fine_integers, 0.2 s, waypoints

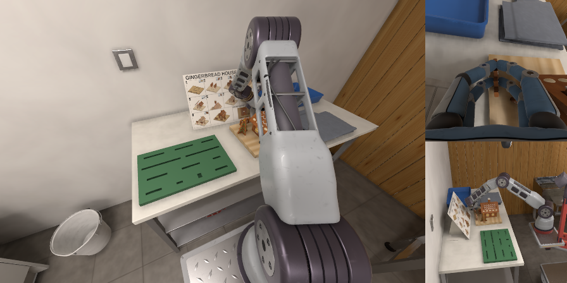R 871 -418 72, -14 -75 -65, -98 -1 22, 0, tips 19 -5 146, 18 8 146, -18 10 147, -18 -11 147. Base. Camera 290 159 531, 67 -27 -69, -38 -93 0
87104,-41778,7186,17470,-15676,5609,0,1883,-533,14616,1842,765,14582,-1842,969,14665,-1842,-1061,14654,0,0,0

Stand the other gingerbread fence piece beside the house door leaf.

86523,-41746,6843,17675,-15868,5473,0,1884,-247,14513,1842,376,14428,-1842,374,14452,-1842,-480,14457,-12,1,0
